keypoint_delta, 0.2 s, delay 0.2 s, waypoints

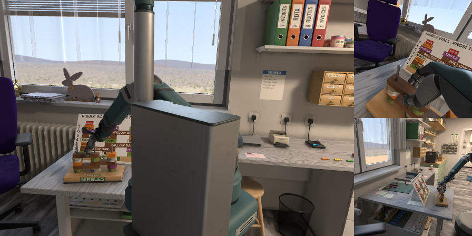R -439 455 1079, -42 90 -9, -30 -5 95, 31, tips 15 23 124, 24 70 125, 6 67 125. Base. Camera 1341, 1 23 97, 100 -4 0

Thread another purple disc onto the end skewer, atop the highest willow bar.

R513479501508502471490499528t500486500i500514500m500519500 B500500500
